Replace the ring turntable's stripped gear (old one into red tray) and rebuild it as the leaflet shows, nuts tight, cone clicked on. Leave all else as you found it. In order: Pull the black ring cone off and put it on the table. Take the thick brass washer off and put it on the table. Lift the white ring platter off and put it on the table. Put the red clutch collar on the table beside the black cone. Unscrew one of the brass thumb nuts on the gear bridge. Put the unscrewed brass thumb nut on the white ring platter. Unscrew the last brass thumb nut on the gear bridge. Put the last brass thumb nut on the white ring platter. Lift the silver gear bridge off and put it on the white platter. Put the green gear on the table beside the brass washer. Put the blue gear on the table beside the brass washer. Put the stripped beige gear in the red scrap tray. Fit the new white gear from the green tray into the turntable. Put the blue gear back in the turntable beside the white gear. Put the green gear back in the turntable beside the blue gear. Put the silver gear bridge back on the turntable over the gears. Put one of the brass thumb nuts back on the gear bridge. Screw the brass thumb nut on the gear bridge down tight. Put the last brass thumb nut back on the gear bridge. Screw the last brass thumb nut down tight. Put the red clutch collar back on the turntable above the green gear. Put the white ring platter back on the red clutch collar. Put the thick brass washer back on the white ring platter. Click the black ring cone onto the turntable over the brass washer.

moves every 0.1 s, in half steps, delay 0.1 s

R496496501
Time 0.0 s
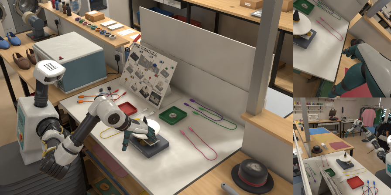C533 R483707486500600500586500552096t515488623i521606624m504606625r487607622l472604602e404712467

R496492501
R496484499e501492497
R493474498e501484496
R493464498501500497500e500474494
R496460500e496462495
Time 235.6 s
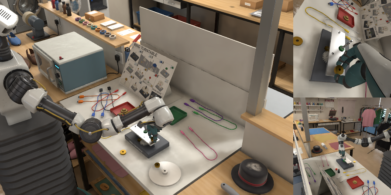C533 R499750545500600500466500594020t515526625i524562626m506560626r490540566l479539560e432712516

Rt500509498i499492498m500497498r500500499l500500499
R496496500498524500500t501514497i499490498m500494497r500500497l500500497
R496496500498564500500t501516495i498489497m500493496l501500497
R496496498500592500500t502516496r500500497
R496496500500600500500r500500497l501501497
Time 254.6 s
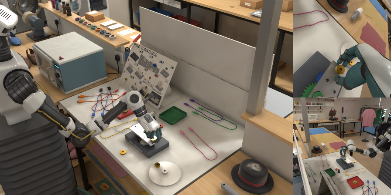C533 R498751544500600500587500450028t513524624i525567626m506567625r491541557l478541551e408737531

R498494502500382500500i499502499r500499506l501499506
R498496504502384500500t501500500r500500504
R496496504502386500500r500500503l500500503
R496496502502390500500r500500502l500500502
R498494502502392502500r500500502l500500502
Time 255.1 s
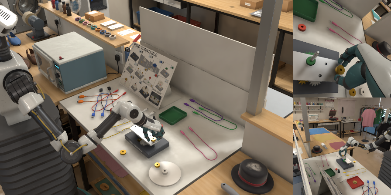C533 R498751544500600499587501549029t515525624i524569625m506568625r491540563l479540558e409729500

R498494500502396502500
R500494500504398500500r499500502
R500496500504400500500l500499501
R500494500502398500500t500504500i500496500m500495500
R500496500500398502500
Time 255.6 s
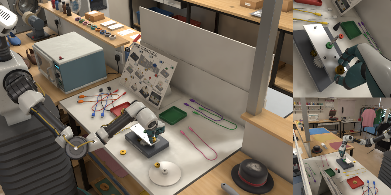C533 R498751544500600499524500597029t515525624i524569625m506568625r490540566l478539560e418720498

R498496500500400502500t500504500
R496494504502432502500t500504500i500496500m500495500
Rt500499500m501500500
R496494500500494500500i500496500m500501500
R496496500i500496501
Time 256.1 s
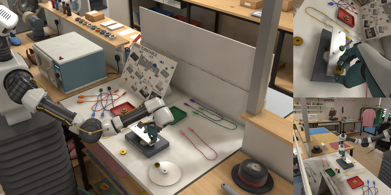C533 R498751544500600501467499594021t516527625i524563625m506563625r490540566l478539560e432712516

Ri500498500
R498498500498520500500t500506499m500497499r500500499l501500499
R498498500498558500500t501511498i499498499m500495499r500500497l501500497
R496496500498590498500t501512497i499497498m500495498
R494496502500602498500t501511497i499495498r500500497l501500497
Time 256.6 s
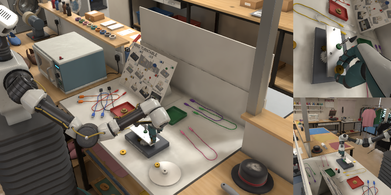C533 R499751544500600499501501600019t515529624i524562626m506563625r490540564l479539558e425717506

R494496502502602498500t502513497i499493498m500494498r500500497l501501497
R496496504502598500500t503514496i499492497m500492497
R496496504500598500500t504516495i498491497m500491496r500500497l500500498
R496496504500600498500t505518495i498491497m499490496r500501497l500500498
R496496504500604498500t505521493i498490496m499489495l500500498
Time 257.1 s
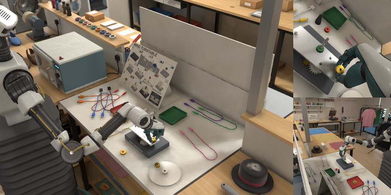C533 R498751544499600500573501569017t514530624i524561625m506563625r490540560l479540554e413724495

R498496504500608498500r500501498l500501498
R498496504498610500500t505520493r500501498
R498496504498614500500i498490497l500501499
R498496502498616500500
R498496502498622500500r500501499l500501499
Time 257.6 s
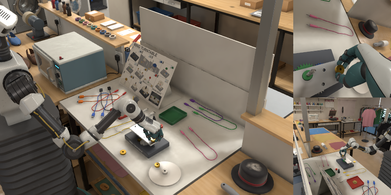C533 R498751544500600501598500479017t515531624i524562625m505562625r490541557l478541552e407737518

R498496502498626500500
R500496502498626502500
R498494502498600502500i498488496m500490496r499502499
R498494502496550500500
hold
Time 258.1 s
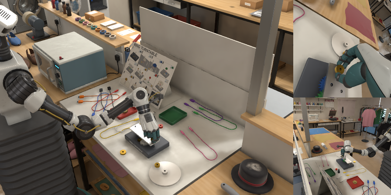C533 R498751544500600501537501407017t515530624i524562625m505562624r490543556l478542551e415731544

hold
Rt503515495i498492497m500492497
Rt501505499i499497499m500498499
R498496502500498500500t500499500i500501500m500501500
R498496502500496500500t500497500i500503500m500503500
R498496502500494500500t500496500i500504500m500504500
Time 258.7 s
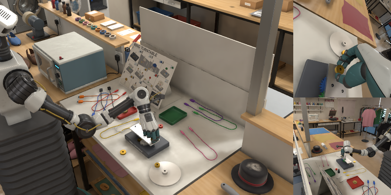C533 R498751544500600500536500407019t514529624i524563625m505563625r489543556l478542551e416730546

R496496502500486500500
R496496502500474500500
R496496500500442500500i500502500m500501500r500499502l500500502
R498496500500410500500m501501500r500498506l500499504
R496496500500390500500i500502500m501501500r500498504l501497504
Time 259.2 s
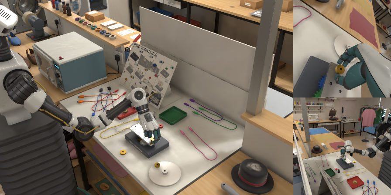C533 R498751545500600500556500417027t514525624i524567625m505567625r489543556l478542551e413733542

R496496500500388500500r500499507l501498505
R498496502500386500500m500501500r500499505l500500503
R498496502502386500500r500499505l500501503
R498496502502390500500r500500502l501500502
R496496502502392500500t501500500l501499502
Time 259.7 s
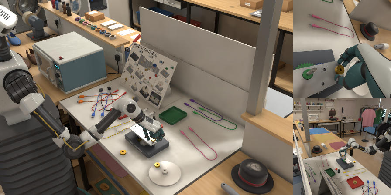C533 R498751544500600499600500503029t514525624i524569625m506569625r490540565l478540558e407736514

R496494502502396500500
R498494502502398502500
R500494502504402502500
R500494500504402502500
R500496498502402500500t500504500i500496500m500496500
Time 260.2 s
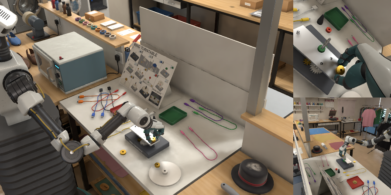C533 R498751544500600499557501582029t515525624i524569625m506569625r490540566l479539560e414723496

R500496500502400500500
R498496502502408500500i500496500m500496500
R496494504502442500500t500499500i500496500m500496500
Ri500496500m500496500
Ri500496500m500496500
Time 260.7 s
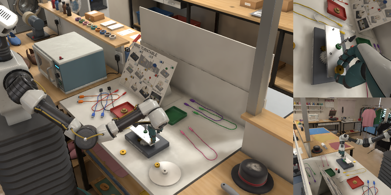C533 R498751545500600501482499598022t516526624i524563625m506563625r490540566l479539560e428715510

R496496498498500500500i500495500m500495500
Rt500502500i500499500m500499500
R498496500t500510498i499496498m500496498r500500499l500500499
R498498498500524500500t501519495i498492497m500493496r500500497l501500497
R498496500500558500500t502522493i498489496m500490495
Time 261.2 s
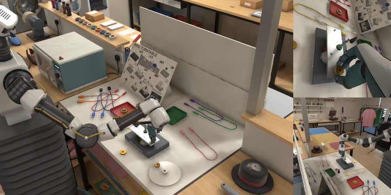C533 R498751545500600500482500598020t515527624i524561625m506561626r490540566l479539559e428715511

R496496500500584500500t501514496i499493497m500494497r500500497l501501497
R496496502500590500500t502515496i498491497m499492497r500500497l501501497
R496496502500592500500t502517495i498490497m499491496
R496496502500592498500t503519493i498489496m499489495r500500497l500500498
R496496502500592498500r500501497l500500498
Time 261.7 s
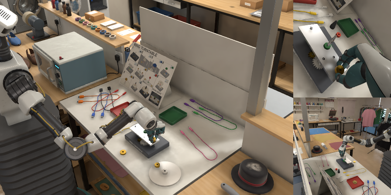C533 R498751544499600500547501588017t514529624i524561625m506561625r490540561l479540555e416721496

R496496504500592498500t503519494l500500498
R498496504500592500500r500501497l500501498
R498496502500594500500
R496496502498594500500
R496496502498594500500t504519494r500501499l500501499
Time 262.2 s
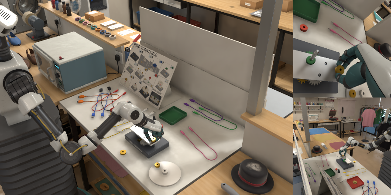C533 R498751544499600501597500525016t514530624i524561625m505561625r490541557l478541552e408733506

R496496502498594500500
R496496502498594500500
R496496502498592500500
R496496502498594500500
R496496502498594500500
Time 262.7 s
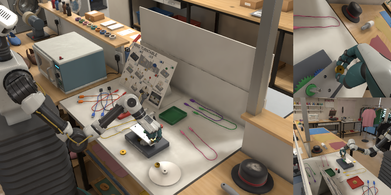C533 R498751544500600501580501440016t513530623i525561625m505561625r490542556l478542551e410736536

R496496502498594500500t508519494r500501499
R496494502498570500500
R496494502498536500500
Rt512519494i497490497
hold
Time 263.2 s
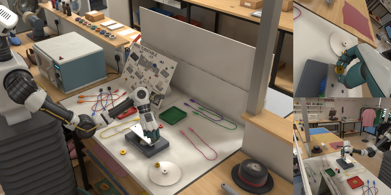C533 R498751544500600500536500407016t510530623i525560624m506562625r490543556l478542551e416730546

R496496500500500500500
Rt513519494i497489496
hold
Rt514520493
hold
